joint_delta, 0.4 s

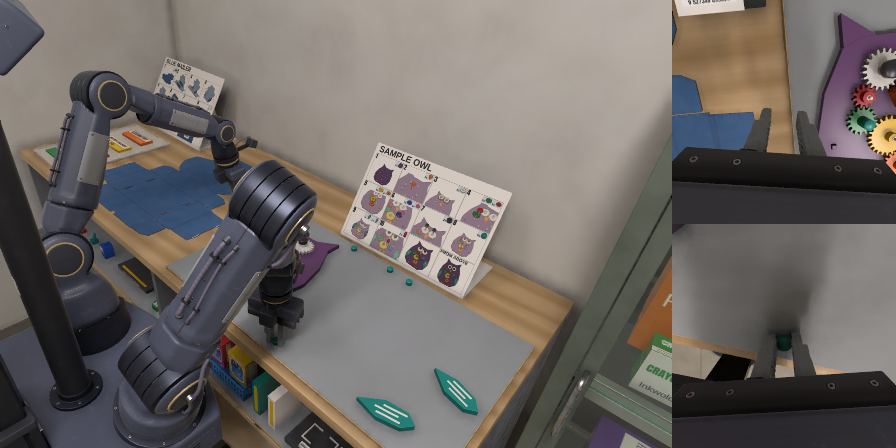R joints -1 24 12 130 -41 39 28, 330 -159 24, 0 0 -100, 35 -94 0, 17. L joints -8 32 -16 85 -10 50 -11, 562 265 112, 21 -4 -98, -17 -99 0, 29. Torso joints 507. Base. Camera -141 -694 799, 65 53 -55, 67 -74 7

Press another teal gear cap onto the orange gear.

R502484509498517516487483 B500500500
